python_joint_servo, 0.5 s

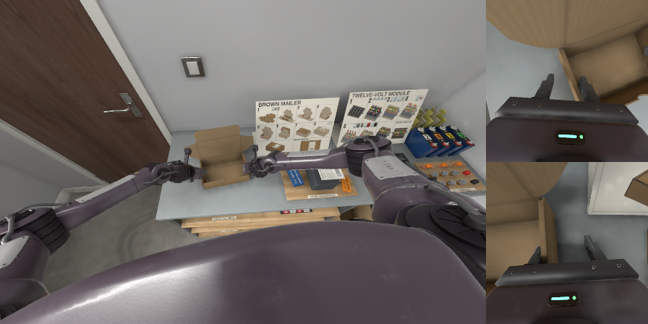R joints 55 35 -103 80 -17 -40 114, 549 -147 26, 56 2 -83, -1 -100 -3, 68. L joints 48 39 -84 83 -27 -28 82, 552 118 62, 46 -24 -85, -43 -90 2, 51. Torso joints 883. Base. Head -12 58. Camera 122 -14 780, 52 -11 -85, -21 -98 0
right.servo_j([0.958, 0.606, -1.806, 1.398, -0.288, -0.691, 1.985])
right.gripper.move(0.068)
left.servo_j([0.835, 0.683, -1.472, 1.451, -0.463, -0.489, 1.439])
left.gripper.move(0.051)
torso.move(0.883)
base.move(0.000, 0.000, 0.000)
head.move(-0.211, 1.012)

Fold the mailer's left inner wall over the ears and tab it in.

right.servo_j([0.951, 0.586, -1.789, 1.398, -0.308, -0.713, 1.991])
right.gripper.move(0.067)
left.servo_j([0.835, 0.654, -1.469, 1.445, -0.475, -0.519, 1.445])
left.gripper.move(0.050)
